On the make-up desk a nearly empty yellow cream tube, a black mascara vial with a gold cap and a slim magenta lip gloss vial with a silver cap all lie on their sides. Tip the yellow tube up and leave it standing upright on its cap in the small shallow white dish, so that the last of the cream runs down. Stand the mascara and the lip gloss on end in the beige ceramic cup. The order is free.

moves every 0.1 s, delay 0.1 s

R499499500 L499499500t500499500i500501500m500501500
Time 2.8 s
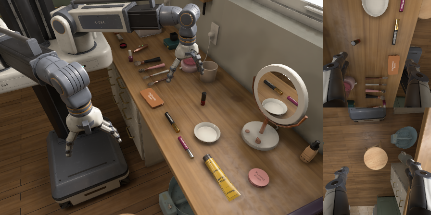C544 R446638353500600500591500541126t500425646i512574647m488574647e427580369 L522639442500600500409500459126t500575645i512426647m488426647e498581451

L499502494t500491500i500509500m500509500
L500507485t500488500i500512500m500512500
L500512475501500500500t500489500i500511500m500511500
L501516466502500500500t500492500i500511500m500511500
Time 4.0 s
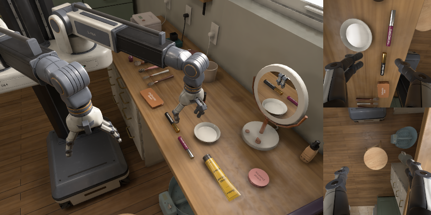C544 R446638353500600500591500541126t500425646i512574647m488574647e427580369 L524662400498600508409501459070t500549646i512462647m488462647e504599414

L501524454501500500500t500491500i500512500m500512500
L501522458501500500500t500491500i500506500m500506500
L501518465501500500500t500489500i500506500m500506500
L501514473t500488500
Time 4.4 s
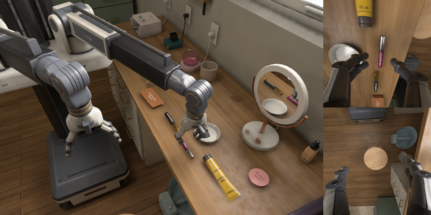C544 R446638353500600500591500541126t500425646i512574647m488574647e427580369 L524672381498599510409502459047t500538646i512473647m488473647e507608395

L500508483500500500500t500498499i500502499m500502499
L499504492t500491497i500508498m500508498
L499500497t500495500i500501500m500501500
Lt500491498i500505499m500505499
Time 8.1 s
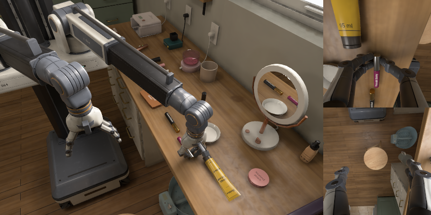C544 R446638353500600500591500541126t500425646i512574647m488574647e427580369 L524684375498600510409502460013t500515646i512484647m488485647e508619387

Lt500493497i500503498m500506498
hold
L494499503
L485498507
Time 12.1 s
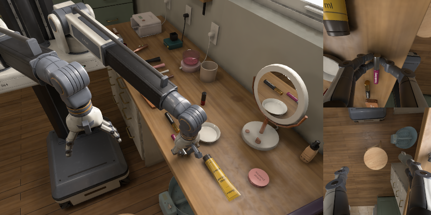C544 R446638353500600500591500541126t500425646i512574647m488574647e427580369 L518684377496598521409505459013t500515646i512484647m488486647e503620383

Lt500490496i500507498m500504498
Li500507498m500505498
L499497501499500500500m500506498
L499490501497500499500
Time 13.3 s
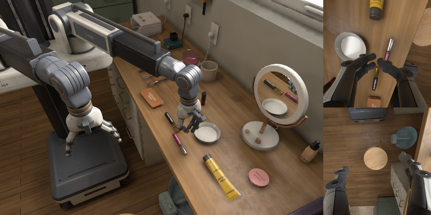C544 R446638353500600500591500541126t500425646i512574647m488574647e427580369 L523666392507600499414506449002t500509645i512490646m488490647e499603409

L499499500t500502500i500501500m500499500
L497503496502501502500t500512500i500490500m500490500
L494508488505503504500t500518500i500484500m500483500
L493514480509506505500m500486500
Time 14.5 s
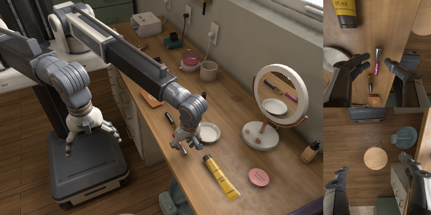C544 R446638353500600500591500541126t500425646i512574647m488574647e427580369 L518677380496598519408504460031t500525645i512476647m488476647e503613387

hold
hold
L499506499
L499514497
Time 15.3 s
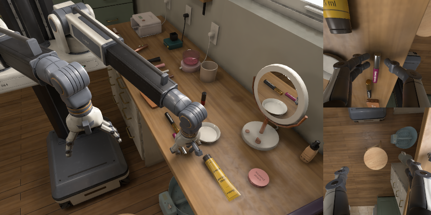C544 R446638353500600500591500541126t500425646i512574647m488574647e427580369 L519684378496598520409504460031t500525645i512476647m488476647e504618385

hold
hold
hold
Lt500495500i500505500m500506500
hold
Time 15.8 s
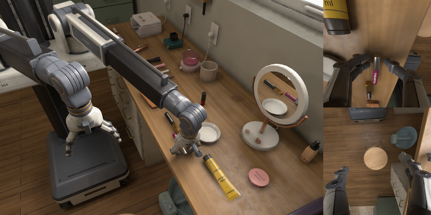C544 R446638353500600500591500541126t500425646i512574647m488574647e427580369 L519684378496598519408504460030t500524645i512476647m488477647e504619385

hold
Lt500495500i500505500m500506500
Lt500495500i500505500m500506500
Lt500495500i500505500m500506500
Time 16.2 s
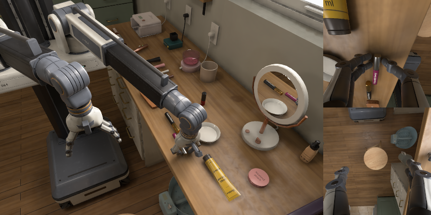C544 R446638353500600500591500541126t500425646i512574647m488574647e427580369 L519684378496598519409504460019t500518645i512480647m488484647e504619385

Lt500495500i500505500m500506500
Lt500501500i500505500m500501499
Lt500501500i500505500
Li500505500m500500499
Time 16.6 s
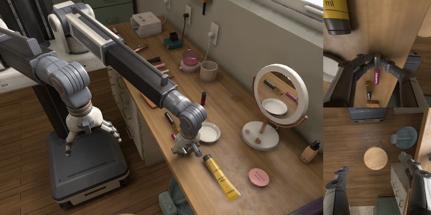C544 R446638353500600500591500541126t500425646i512574647m488574647e427580369 L519684378496598519408504460014t500516646i512484647m488486647e504619385

Li500505500
Li500506500
Lt500497499i500502499m500502500
Lt500493498i500504498m500504499
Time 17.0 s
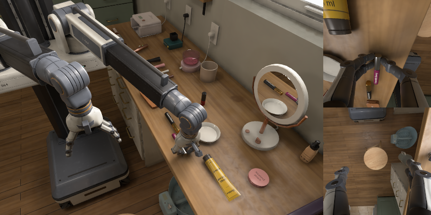C544 R446638353500600500591500541126t500425646i512574647m488574647e427580369 L519684378496598519409505460013t500517646i512487647m488487647e504619385

Lt500491497i500506497m500506498
hold
Li500507498m500506498
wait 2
L499493501498500499500
L499485503495500498500
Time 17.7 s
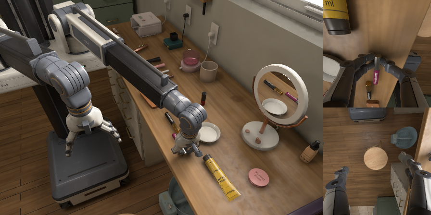C544 R446638353500600500591500541126t500425646i512574647m488574647e427580369 L519684378496598519408504460011t500515645i512487647m488487646e504619385

L500475509493498497500t500494497i500505498m500505498
L501469517491496496500t500495498m500504498
L504467526490494495500
L507468534489493494500i500504499m500504499
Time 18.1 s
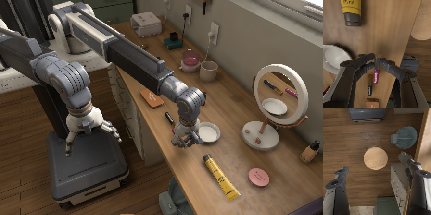C544 R446638353500600500591500541126t500425646i512574647m488574647e427580369 L519675382500600509410504456011t500516645i512487647m488488646e501612393

L510470541487493493500
L513470546486492492500
L514472549486492491500
L515473551486491490500
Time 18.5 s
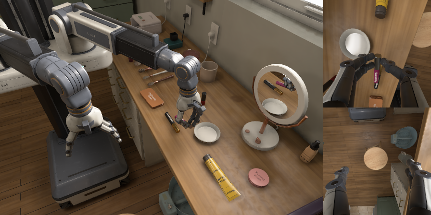C544 R446638353500600500591500541126t500425646i512574647m488574647e427580369 L524663399510599491416504446011t500516645i512487647m488488647e498602416

L516476553486491489500
L518477553485491488500
L518479553486491488500
L518480553486491488500
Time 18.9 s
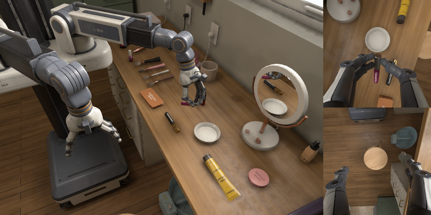C544 R446638353500600500591500541126t500425646i512574647m488574647e427580369 L532653419527592474424504435011t500516645i512487647m488488647e493596443

L518481553487491487500
L519482553487491486500
L519483553487491486500
L519484553488491486500
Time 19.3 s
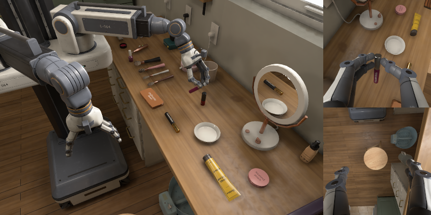C544 R446638353500600500591500541126t500425646i512574647m488574647e427580369 L541646440547580462433504426011t500516645i512487647m488488647e487596467

L519486554488491486500t500494498i500505498
L519487554489491485500m500504498
L518488554489490485500t500495498
L517490553490490484500t500494498
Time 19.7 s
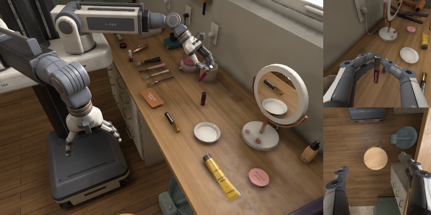C544 R446638353500600500591500541126t500425646i512574647m488574647e427580369 L549640462566562457444503417011t500516645i512487647m488488646e484600487

L516492551491490484500
L514494549491490484500i500505498m500505498
L511498545492490484500m500504498
L508501540494491485500m500504499
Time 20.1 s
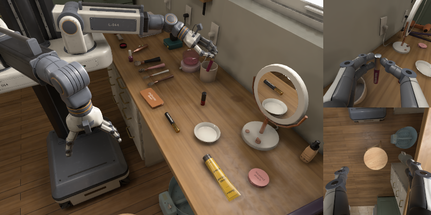C544 R446638353500600500591500541126t500425646i512574647m488574647e427580369 L556637483583540460456502410011t500516645i512487647m488488646e481607501

L506504532496492487500t500495498i500504498
L504505524497493490500
L502503515498496494500
L500500507499498497500
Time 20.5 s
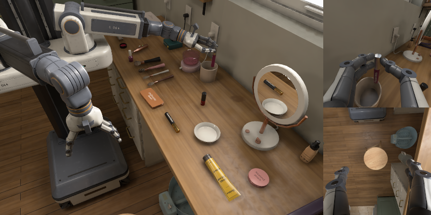C544 R446638353500600500591500541126t500425646i512574647m488574647e427580369 L559639495592524468466503406011t500516645i512487646m488488646e479617509

L499499502
hold
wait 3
L499498499
hold
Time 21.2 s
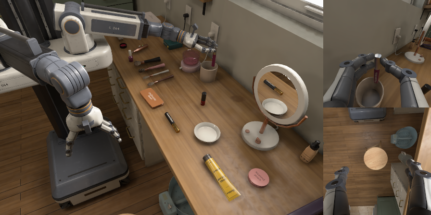C544 R446638353500600500591500541126t500425646i512574647m488574647e427580369 L559640496592523469467503406011t500516645i512487646m488488646e479619509

hold
hold
L499511503499500501500
L499524506498500503500
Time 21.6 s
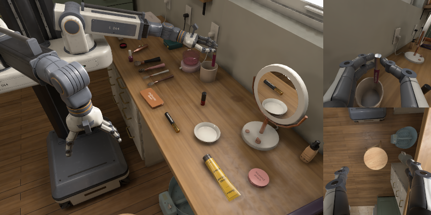C544 R446638353500600500591500541126t500425646i512574647m488574647e427580369 L559640496592523469467503406011t500516645i512487646m488488646e479618509

L499535505498498502500
L499539502499496501500
L498539499500495500500
L499534499500495500500
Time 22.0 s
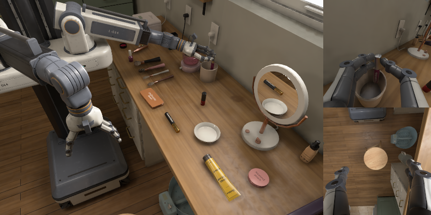C544 R446638353500600500591500541126t500425646i512574647m488574647e427580369 L559656498593524472471500404011t500516645i512487646m488488646e479631509

L499520500
L499507500
hold
hold
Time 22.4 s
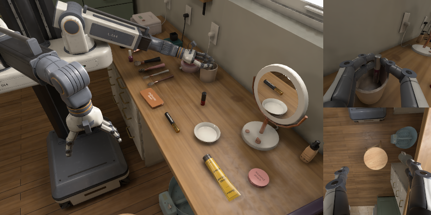C544 R446638353500600500591500541126t500425646i512574647m488574647e427580369 L559662498594524474474500404011t500516645i512487646m488488646e479636508

hold
L499499500
L500501500500500501500
L500502500
L500502499
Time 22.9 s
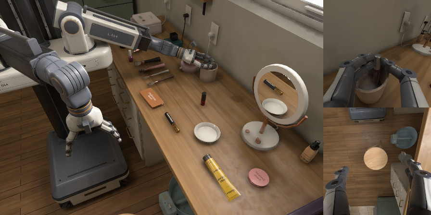C544 R446638353500600500591500541126t500425646i512574647m488574647e427580369 L559663497593525474474500404011t500516645i512487646m488488646e479636508

L499502499
L499502500
L499498500
Lt500494498i500504499m500505498
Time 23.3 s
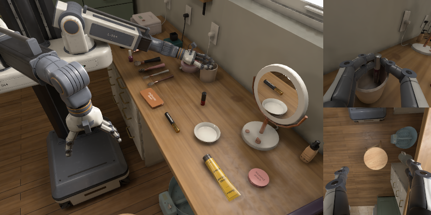C544 R446638353500600500591500541126t500425646i512574647m488574647e427580369 L559664497593525474474500404011t500516645i512487646m488488646e480637508

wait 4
Lt500495498m500504498
L499499501t500498499i500502499m500502499
Lt500501500i500499500m500499500
Lt500502500i500498500m500498500
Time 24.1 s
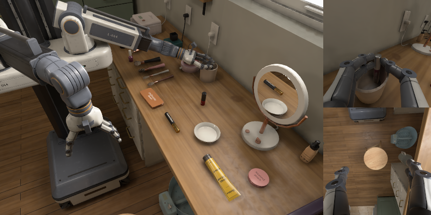C544 R446638353500600500591500541126t500425646i512574647m488574647e427580369 L559664497593525474474500404012t500516645i512487646m488488646e480636508

Lt500503500i500497500m500497500
Lt500504500i500496500m500496500
Lt500505500i500493500m500493500
Lm500493500
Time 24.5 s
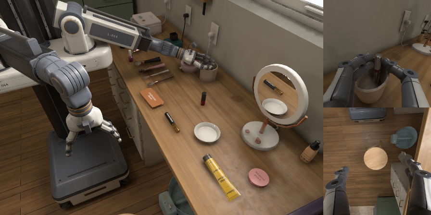C544 R446638353500600500591500541126t500425646i512574647m488574647e427580369 L559664497593525474474500404019t500520645i512483647m488484646e480637508

hold
L499498500
hold
L498494500
L496488501
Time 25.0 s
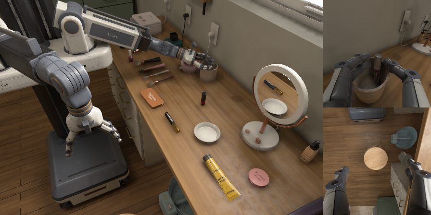C544 R446638353500600500591500541126t500425646i512574647m488574647e427580369 L559664497593525474474500404027t500523645i512478647m488478646e480636508

L492477502
L490469502
L492474502
L496487501
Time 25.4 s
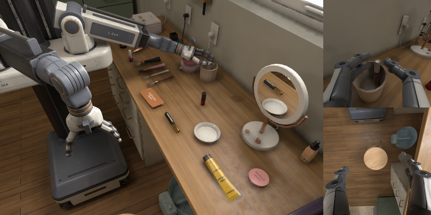C544 R446638353500600500591500541126t500425646i512574647m488574647e427580369 L557656498593525474474500404028t500523645i512478647m488478646e477630508

hold
hold
hold
L497493498502503503500t500503500i500497500m500497500
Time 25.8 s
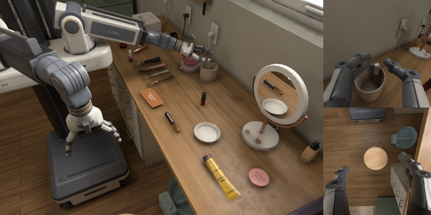C544 R446638353500600500591500541126t500425646i512574647m488574647e427580369 L556653498593525474474500404028t500523645i512478647m488478646e476628508

L494488495504506507500
L492486491506509511500
L491489486507510513500
L491492481508510514500
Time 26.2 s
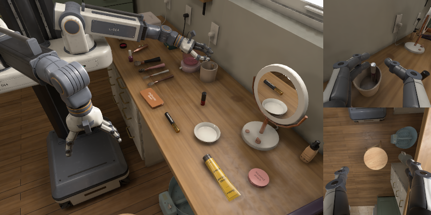C544 R446638353500600500591500541126t500425646i512574647m488574647e427580369 L554649495587536468465502406033t500525645i512475647m488475646e476621509

L489496475509511515500
L487499469510511515500
L485502466511510515500
L483504462511510515500
